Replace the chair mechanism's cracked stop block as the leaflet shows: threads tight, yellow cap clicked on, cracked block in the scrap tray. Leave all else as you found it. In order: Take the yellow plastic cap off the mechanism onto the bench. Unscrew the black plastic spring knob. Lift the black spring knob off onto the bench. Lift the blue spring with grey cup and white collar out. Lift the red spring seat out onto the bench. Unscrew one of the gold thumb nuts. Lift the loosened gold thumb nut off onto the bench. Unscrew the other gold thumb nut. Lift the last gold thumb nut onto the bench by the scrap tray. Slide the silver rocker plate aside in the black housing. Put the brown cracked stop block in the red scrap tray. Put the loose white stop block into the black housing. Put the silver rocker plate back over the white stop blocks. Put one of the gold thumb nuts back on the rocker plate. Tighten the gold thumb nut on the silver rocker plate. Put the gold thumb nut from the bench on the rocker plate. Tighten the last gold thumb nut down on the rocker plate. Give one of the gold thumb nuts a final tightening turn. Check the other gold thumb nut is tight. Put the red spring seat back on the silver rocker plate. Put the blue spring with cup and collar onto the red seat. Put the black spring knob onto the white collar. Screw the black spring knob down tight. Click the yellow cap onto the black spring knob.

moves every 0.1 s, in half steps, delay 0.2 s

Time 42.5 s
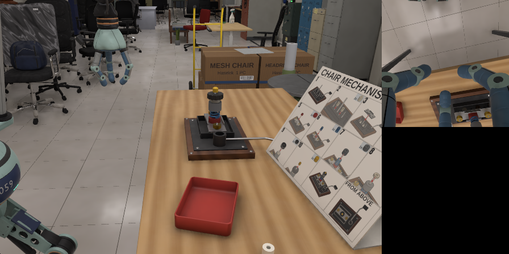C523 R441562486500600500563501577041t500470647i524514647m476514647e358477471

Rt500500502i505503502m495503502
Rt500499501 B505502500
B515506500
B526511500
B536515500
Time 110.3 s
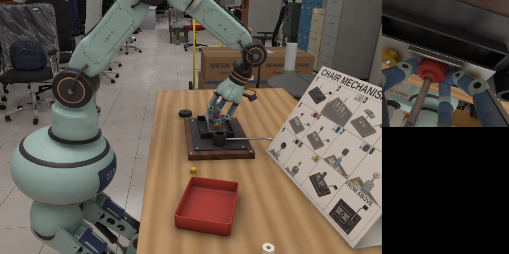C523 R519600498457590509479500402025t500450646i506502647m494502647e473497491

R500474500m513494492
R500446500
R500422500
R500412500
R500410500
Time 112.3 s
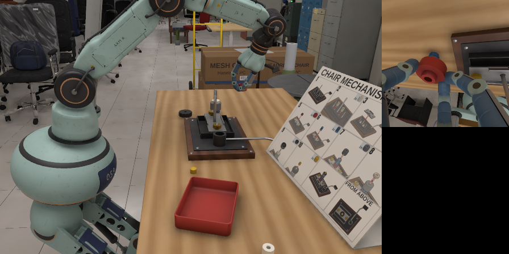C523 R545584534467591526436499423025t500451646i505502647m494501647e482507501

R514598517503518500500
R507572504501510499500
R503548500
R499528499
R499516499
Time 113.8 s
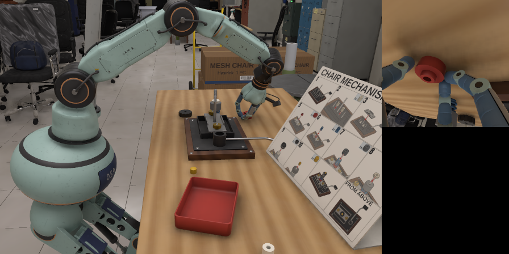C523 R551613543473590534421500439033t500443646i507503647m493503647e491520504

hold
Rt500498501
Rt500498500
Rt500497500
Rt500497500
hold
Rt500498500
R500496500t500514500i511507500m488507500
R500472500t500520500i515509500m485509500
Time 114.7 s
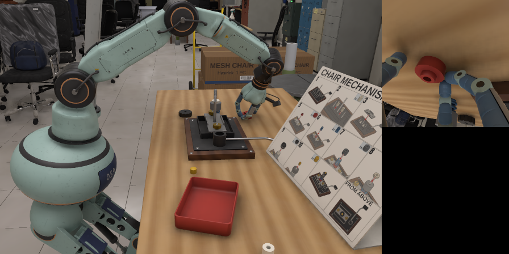C523 R551613543473590534421500439041t500432647i508504647m493504647e491520504

R494442497499498499500t500519500
R477416489487494490500t500513500
R454404478474490483500t500512500
R429408464463488478500t500512500
R410426452456486474500t500512500
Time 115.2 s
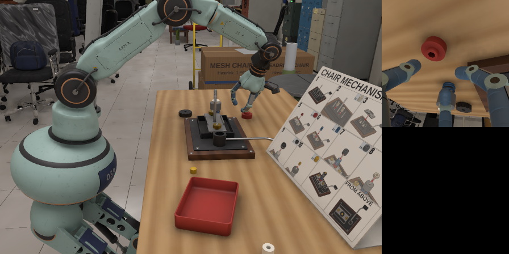C523 R548600541477593528423500437048t500454647i522512647m479512647e486512504

R402446446456484474500t500513500
R400464445459484477500t500502499i497499499m502499499
R417488450467488485500t500503498i493496497m507496497
R443510461477492492500t500502499i499499499m501499499
R471530475487496496500t500507499i496498498m504498498
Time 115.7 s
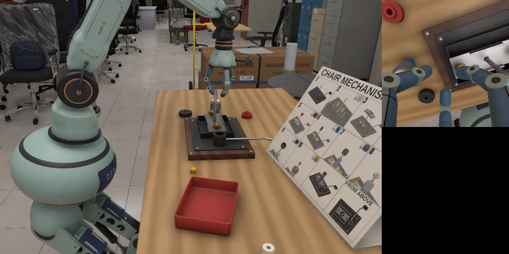C523 R524584527498600491430492429038t500469646i521512646m479512646e456486501

R491540486t500509499i494497498m506497498
R498544490t500508498i492496497m508496497
R498544490t500499501i505503502m494503502
R500542492t500496502
R501536496
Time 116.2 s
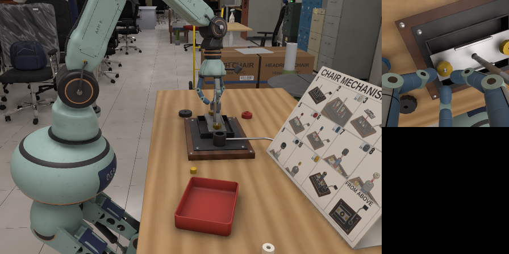C523 R519593521501599484432489428019t500479644i513508643m487508643e452484500

R501520499
R500506500i502501501
hold
hold
R501502501t500505500i496497500m504498500
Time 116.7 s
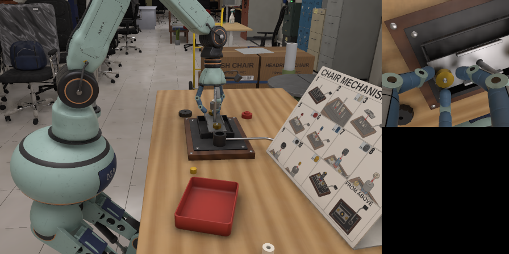C523 R519599520501599484432489428036t500474646i522513646m478513646e456485501

R501502501501498501500
R500502500508496500500t500505500i495497500
R500500497514496500500t500505500i495497500m504498500
R500498497511494503500t500505500i499500500m504498500
R500500500506482503500t500500499
R500500500501444504500t500500499m504498500
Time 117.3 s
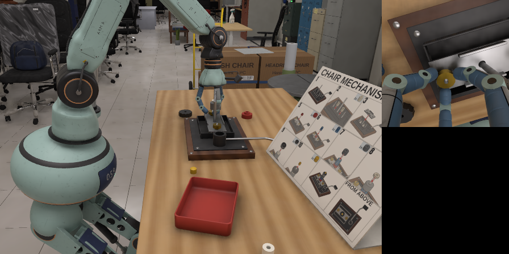C523 R519600520501599489434492426026t500479647i518510647m481511646e455485500

R499500499500406508500t500505498i494496497m504498498
R500500500500388508500t500510497i488492495m510495495
R501500501500386508500t500514494i482489491m516492491
R500500500500384508500t500513494m517491490
R500500500499384510500i484487491
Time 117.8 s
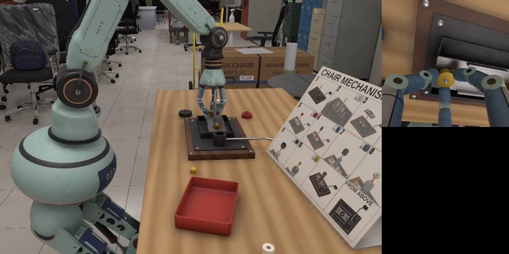C523 R519600520500600491489491401023t500481646i517511647m483509647e455485499

R500500500500382511500i485487491m517492491
R500500500500382511500
R500500500500386508500i486487491
R500500503500384508500
R499500501500382511500
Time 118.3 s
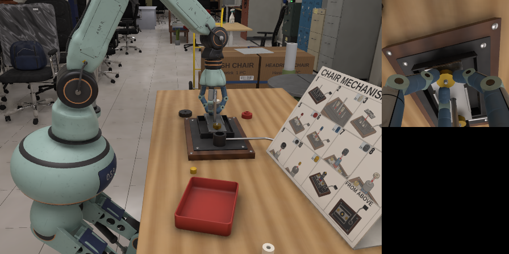C523 R519600520500600491583495444021t500482646i515512646m483508646e455485499

R499500501500386511500
R499500501499384510500t500513494i488487492m519493490
R499500501499382510500
R499500501499384510500
R499500501499386510500
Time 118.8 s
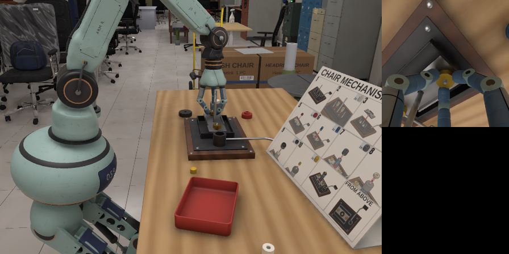C523 R519600520501600492589503546021t500482646i514511645m482508646e455485499

R499500501499386510500i489487493m518494491
R497500500499382510500
R497500500500382511500
R499500499500382511500
R499500499499384510500
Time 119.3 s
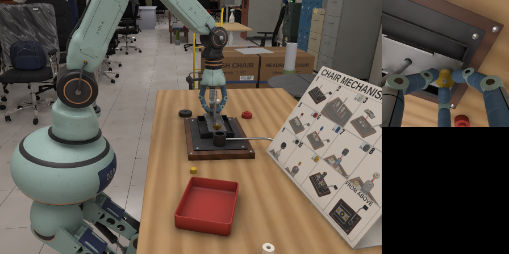C523 R519600520501600491501509600021t500481647i515510646m483508646e455485499

R499500499500384508500t499515493i487488493m516494493
R499500499500382508500
R499500499499384510500
R499500499499384510500
R499500499500390508500t499515493i485488491m515493493
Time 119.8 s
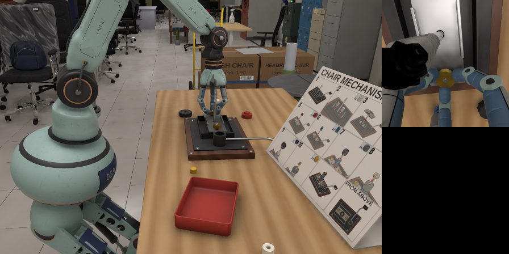C523 R519600521501600492412504546021t500481647i517510647m484508646e455485499

R500500497500432506500
hold
hold
hold
hold
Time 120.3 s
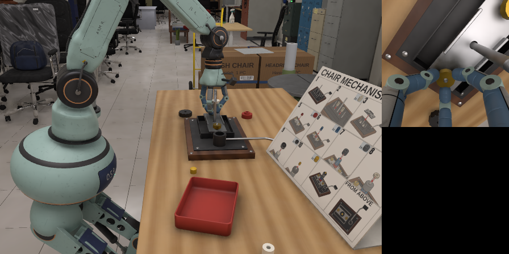C523 R519599521500600491403498475021t500482647i517510647m484508646e455485499

R500500500499502499500t500509496i490493495m509495496
R500498500494512497500t500502499i498499499m502499499
R500498500491552494500t500498500i501501500m499501500
R500496500491594489500t500496500i503502500m497502500
R500496500493614485500t500494500i505503500m494503500
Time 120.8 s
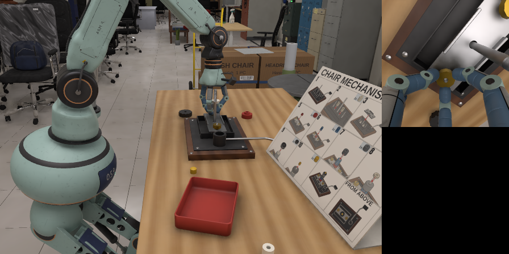C523 R519599521501599490402498478022t500481647i517510647m484509646e455485499

R500496500494614483500t500494499i505503499m494503500
R500498500497616483500t500496500i503502500
R500500500498614482500t500499500
R500500500498618482500
R500500500501616482500
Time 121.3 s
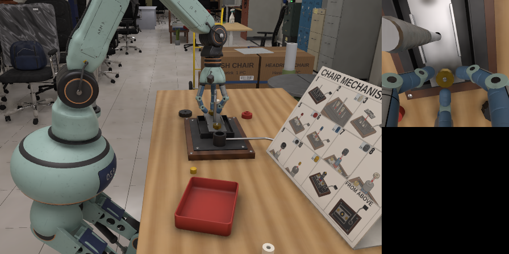C523 R519598520501599484428512569036t500473646i523513647m478512646e455485501

R500500500501616482500
R500500500501616482500
R500500500501616482500
R500500500501616482500
R500500500501616482500
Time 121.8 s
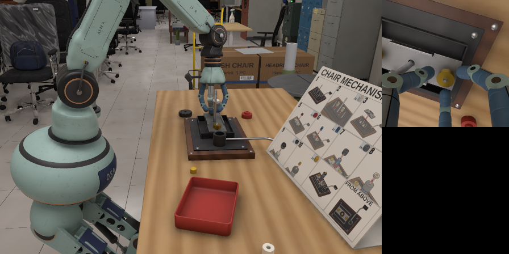C523 R519598520501599484530515594037t500474647i523513647m477513646e455485501

R500500500501616482500
R500500500501616482500
R500500500501616482500
R500500500500614483500
R500500500498618482500
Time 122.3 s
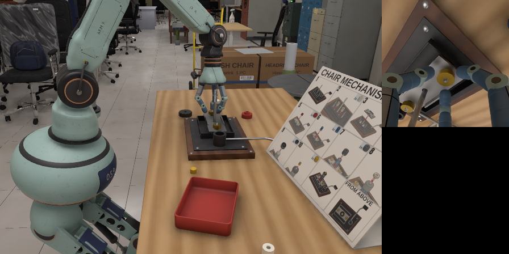C523 R519598520501599484599502517037t500474647i523513647m477513646e455485501

R500500500500616480500
R500502500501616482500
R500500500501616482500
R500500500500616480500
R500500500500614480500
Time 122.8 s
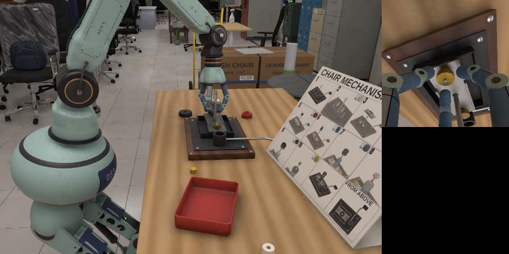C523 R519599520501599483561486422037t500474647i523513647m477513646e455485501

R500500500501616482500
R500502500501616482500
R500504500500610483500
R500502500500566489500
R500500500500524494500
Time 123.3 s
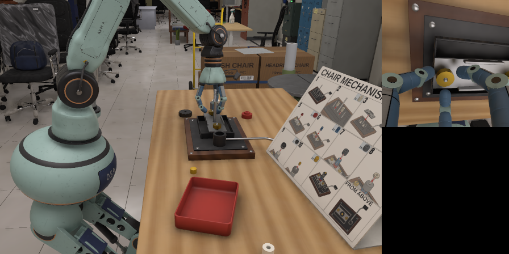C523 R519599520501599484456486411037t500474647i523513647m477513646e455485501

hold
R500500500500500500500
R500502500t500505500i495497499m504498500
R500504500500498500500
R500504500501496501500t500505500i495497500
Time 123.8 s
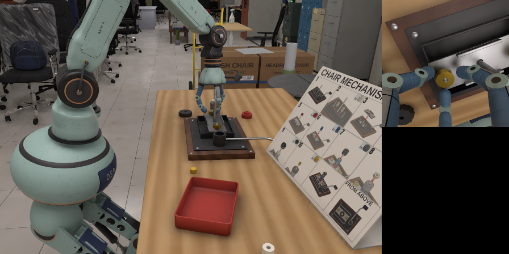C523 R519599520501599484431489428037t500474647i523513647m477513646e455485501

R500502500509496503500t500505500i496497500m504498500
R501500499516496501500t500505500i496498500m504498500
R500500497511494500500t500505500i500500499
R499500499504484501500t500501499i498499499m501500500
R500500500500446506500t500506497i493495497m507497497
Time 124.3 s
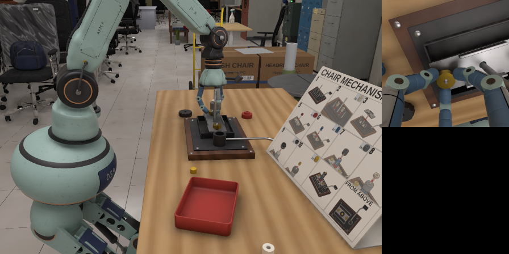C523 R519600520501600490434493425024t500481647i518511647m482510647e455485500

R500500500500406508500t500511495i486491494m512494494
R500500500500388508500t500513494i485489492m515492492
R500500500500384508500t500513494i484489491m516492491
R500500500502384510500i485488491
R500500500500384511500
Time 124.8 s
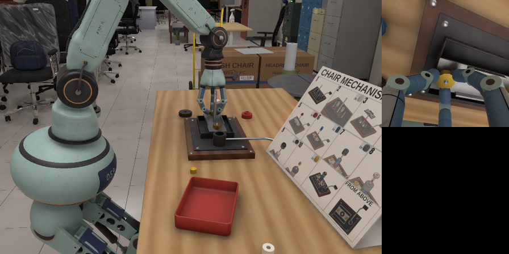C523 R519600520501600491488491401022t500482647i516511646m483509646e455485499

R500500500499384510500i486488492m517492491
R500500500500384508500
R500500500502384510500
R500500500499386510500
R500500500499384510500
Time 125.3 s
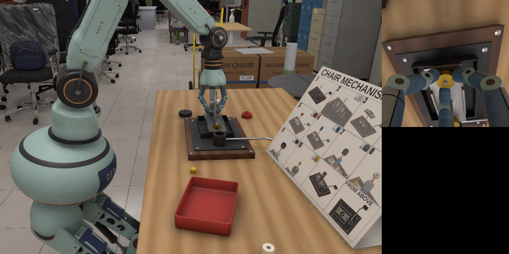C523 R519600520501600492588495453021t500482646i515511646m483509646e455485499

R499500501499382510500i488487493m517493491
R499500501499386510500
R499500501499384510500
R499500501499384510500
R499500501499382510500
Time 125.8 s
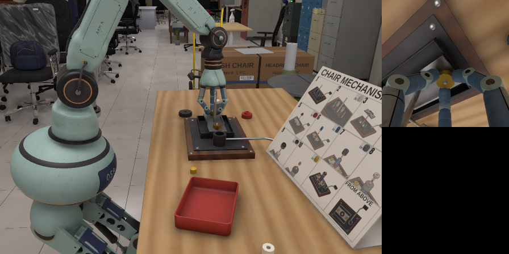C523 R519600520501600492584504555021t500482647i515510646m483509646e455485499

R499500501499386510500
R499500501499386510500
R499500499499386510500
R499500499499382510500
R499500499499384510500t500515492i488489493m516494492
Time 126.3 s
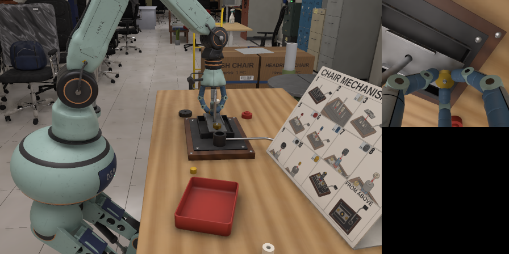C523 R519600520501600492490508599021t500481647i516509646m483508645e455485499

R499500499500386508500
R499500499500382508500
R499500499499382510500
R499500499499384510500
R500500500500394508500t500514493m514493493
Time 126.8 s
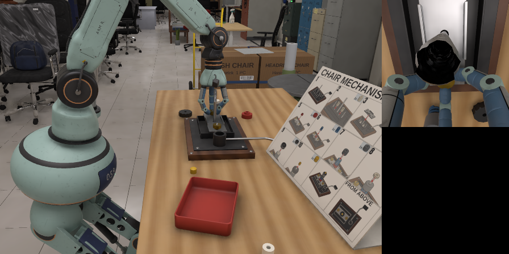C523 R519600520500600492407503537021t500481647i517509646m484509645e455485499

R499500499500430506500
hold
R500500500500496500500
hold
Ri485489492
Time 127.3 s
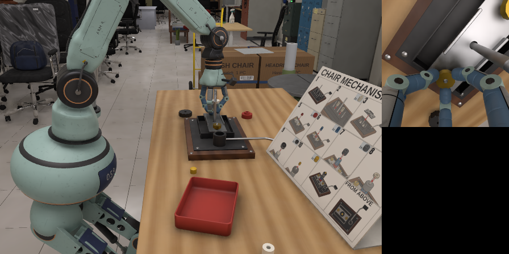C523 R519600520500600491403498475021t500482646i517509646m484509645e455485499

Rt500511495i489492494m510494495
R500500500499502499500t500504499i496497499m504498499
R500498500494512497500t500499500i501500500m499501500
R500496500493552493500t500497500i503501500m497502500
R500496500491592489500t500495499i504503499m496502499
R500496500493612485500t500494499i504504499m494503500
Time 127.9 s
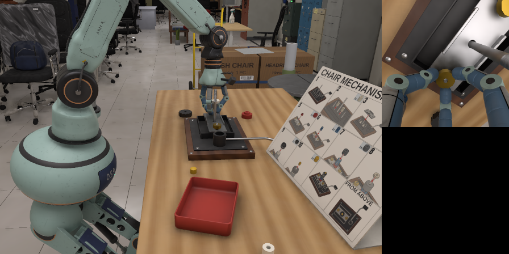C523 R519599521501599489401499484024t500480647i519509647m483510646e455485500

R500498500494616483500i503503500m496502501
R500498500497616483500t500498500
R501500501500618483500
R500500500501616482500
R500500500501616482500
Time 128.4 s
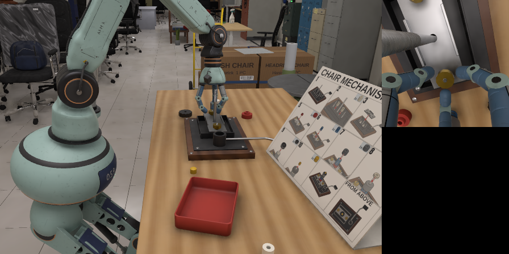C523 R519599520501599484437513576036t500474646i523513646m478513646e455485501

R500500500500614483500
R500500500500616483500
R500500500500616480500
R500500500500616480500
R500500500501616482500
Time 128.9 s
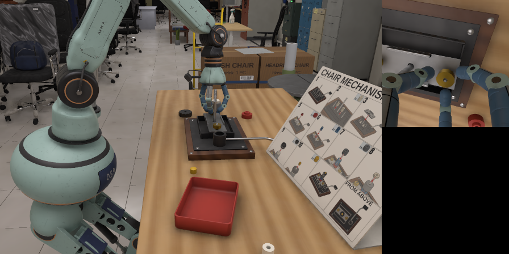C523 R519599520501599484540515590036t500474646i523513647m478513646e455485501

R500500500501614482500
R500500500501616482500
R499500501501614482500
R500500500501614482500
R500500500501616482500
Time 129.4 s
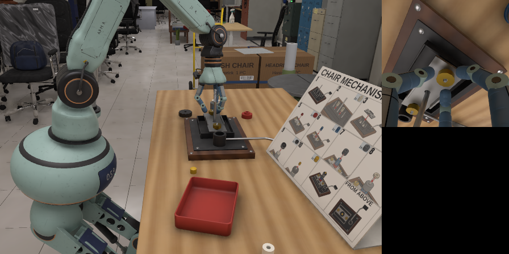C523 R519599520501599484600500506036t500474646i523513647m478513646e455485501

R500500500501616482500
R500500500501614482500
R500500500500618480500
R500500500500618480500
R500500500501616482500
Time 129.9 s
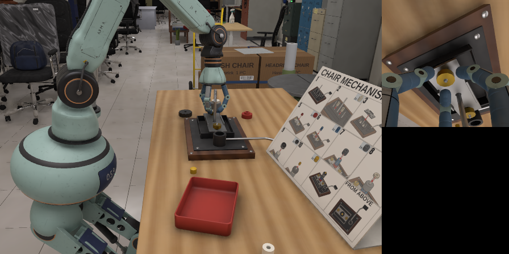C523 R519599520501599484552486416036t500474646i523513647m478513646e455485501

R500500500501614482500
R500502500500616483500
R500504500500606483500
R500504500500566489500
hold
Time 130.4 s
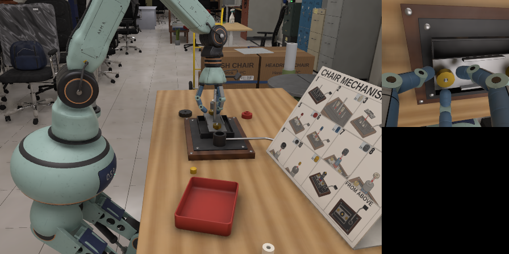C523 R519599520501599484448486416036t500474646i523513647m478513646e455485501

R500500500500504500500
hold
Rt500504500i496498500m503498500
R500502500500498500500
R500504500500496500500i496498500m503498500
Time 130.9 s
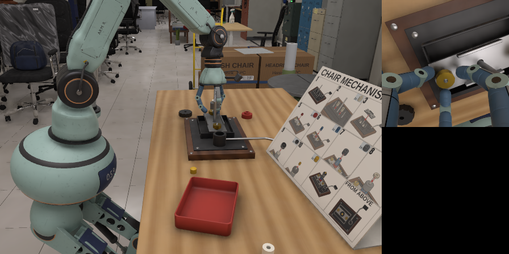C523 R519599520501599484432488428036t500474646i523513647m478513646e456486501

R499502499508496500500t500504501i496498500m503498501
R500500497516496501500i496498500m503498501
R500500497513494501500t500504500i495498500m504498500
R500500500504484501500t500500499i500500499m505497500
R500500500500446506500t500504498i497498498m504498498
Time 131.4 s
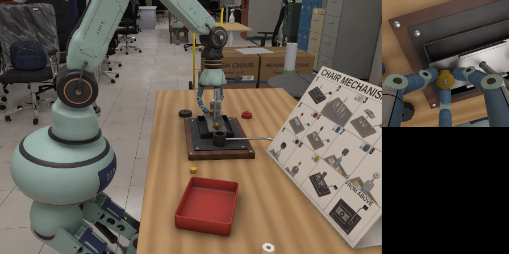C523 R519600520501600490434493425025t500479647i518510647m482510647e455485500

R500500500500406508500t500508497i491494495m509495495
R500500500500388508500t500513495i484489492m515493492
R500500500500384508500t500513494i483488490m518492490
R500500500502384510500m518493491
R500500500502386510500t500512495i484488491
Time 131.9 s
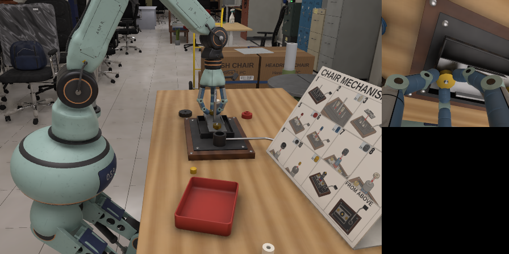C523 R519600520501600491500491400021t500482646i516511646m483508646e455485499

R501500501499384510500i485488491
R501500501499384510500
R501500501500384508500m519494491
R501500501502384510500
R501500501499384510500
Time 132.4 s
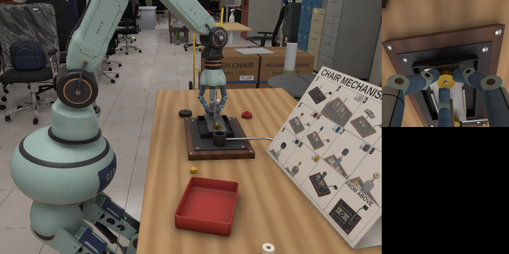C523 R519600520501600491588495453021t500482646i515511646m483508647e455485499

R501500501499384510500i486488492m520495490
R499500501499384510500
R499500501500384511500
R499500501500384511500
R499500501499382510500
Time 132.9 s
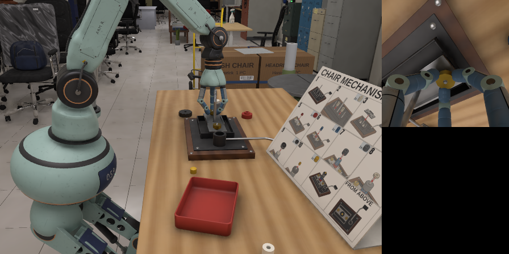C523 R519600520501600491583504555021t500482647i516510645m483508647e455485499

R499500501500384508500
R499500501500386508500
R497500500499384510500m519497491
R497500500499382510500
R497500500499384510500
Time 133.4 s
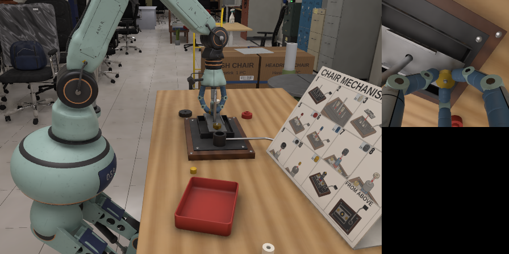C523 R520600520501600492490508599021t500481647i516509646m484508646e455485499

R497500500499386510500
R497500500499382510500
R497500497500382508500
R497500497500384508500
R499500499500392508500
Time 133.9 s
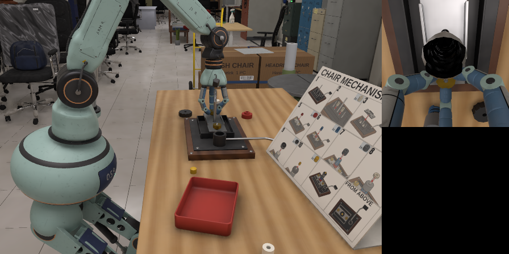C523 R519600521500600491407503537021t500481647i518509646m486509646e455485499

R500500497499432507500t500513494m516495492
R500500497499476501500
hold
R500500497500500500500
hold
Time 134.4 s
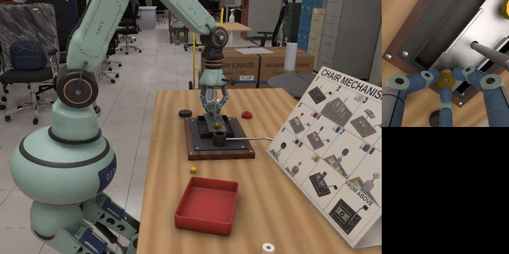C523 R519600521501600491403498475021t500482646i518509647m486509646e455485499

hold
R500500497497504500500t500509496i487492494m512496495
R500498497494514497500t500503498i495497498m504499498
R499496499493552493500t500499500i501501500m499500500
R499496499491594489500t500497500i503502500m497501500
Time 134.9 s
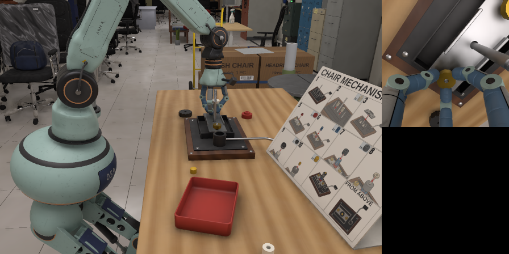C523 R519600521500600490403498477021t500482646i518509647m486510646e455485499

R499496499491616486500t500496500i504503500m496502500
R500496500494618483500t500494500i505504500m494503500
R501498501495616482500t500495500i502502500m494503500
R500500500498616482500t500497500m496502501
R500500500501616482500
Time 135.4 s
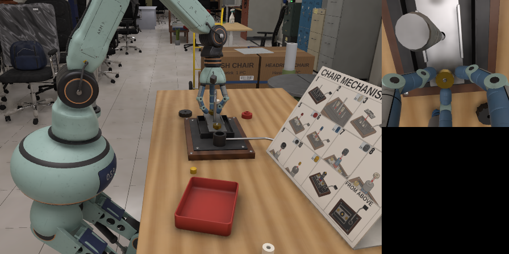C523 R519599520501599484422511561033t500475647i523512647m480512646e455485501

R500500500501616482500t500501500
R500500500501616482500m500499500
R500500500501614482500
R500500500501616482500
R500500500501618482500
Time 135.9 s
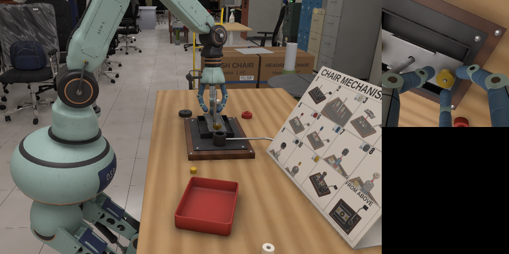C523 R519599520501599484519516597036t500474647i523513647m477513647e455485501

R500500500500614483500
R500500500500614483500
R500500500501616482500
R500500500500616480500
R500500500500616480500
